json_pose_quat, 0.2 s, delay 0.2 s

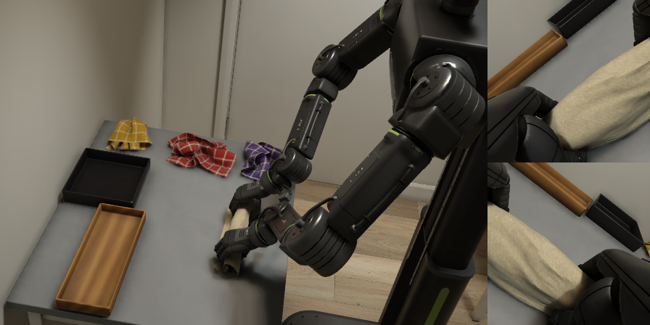R 385 -29 17, 2 13 -99, 100 1 2, 12, tips 14 27 104, 18 52 105, 3 51 105, -11 50 103, -23 49 92. L 389 96 13, 2 -12 -99, -100 -1 -2, 22, tips 13 -24 104, 17 -57 106, 4 -61 105, -10 -55 102, -23 -57 92. Base. Camera 336 1093 1111, 5 -78 -63, -98 -15 11
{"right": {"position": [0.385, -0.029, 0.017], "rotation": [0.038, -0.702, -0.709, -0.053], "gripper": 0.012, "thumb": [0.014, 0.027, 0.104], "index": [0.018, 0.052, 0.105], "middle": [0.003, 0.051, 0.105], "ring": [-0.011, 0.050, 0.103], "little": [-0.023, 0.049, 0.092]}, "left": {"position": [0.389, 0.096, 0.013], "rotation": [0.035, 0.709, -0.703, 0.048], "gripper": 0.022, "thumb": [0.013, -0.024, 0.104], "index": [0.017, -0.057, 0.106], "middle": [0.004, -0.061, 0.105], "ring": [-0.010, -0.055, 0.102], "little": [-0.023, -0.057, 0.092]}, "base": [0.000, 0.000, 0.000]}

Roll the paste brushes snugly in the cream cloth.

{"right": {"rotation": [0.037, -0.703, -0.708, -0.052], "gripper": 0.000, "thumb": [0.014, 0.037, 0.101], "index": [0.018, 0.046, 0.103], "middle": [0.003, 0.049, 0.104], "ring": [-0.011, 0.048, 0.102], "little": [-0.024, 0.050, 0.092]}, "left": {"middle": [0.004, -0.060, 0.105], "ring": [-0.010, -0.053, 0.102], "little": [-0.023, -0.056, 0.092]}}
